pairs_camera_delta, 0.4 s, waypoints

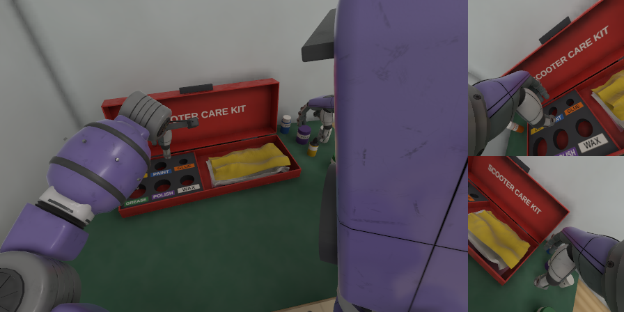R 228 -75 683, -5 68 73, -49 -65 58, 66, tips 15 9 125, 24 89 126, 6 89 126, -10 41 66. L -183 -22 627, -4 65 76, 32 73 -61, 40, tips 15 -20 124, 21 -75 126, 4 -75 125, -13 -77 122. Base. Camera 550, 0 -73 -68

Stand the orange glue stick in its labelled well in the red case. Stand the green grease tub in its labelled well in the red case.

R: position x=+72 y=+15 z=+5 rotation rx=-2.0 ry=-0.1 rz=-1.6 grip=+3 thumb thumb_x=+0 thumb_y=-4 thumb_z=+0 index index_x=+0 index_y=-1 index_z=+0 middle middle_x=+0 middle_y=-1 middle_z=+0 ring ring_x=+0 ring_y=+0 ring_z=+0 | L: position x=-150 y=+24 z=-22 rotation rx=-2.1 ry=-3.8 rz=-4.7 grip=+3 thumb thumb_x=+0 thumb_y=+3 thumb_z=+0 index index_x=+0 index_y=-1 index_z=+0 middle middle_x=+0 middle_y=-1 middle_z=+0 ring ring_x=+0 ring_y=+0 ring_z=+0
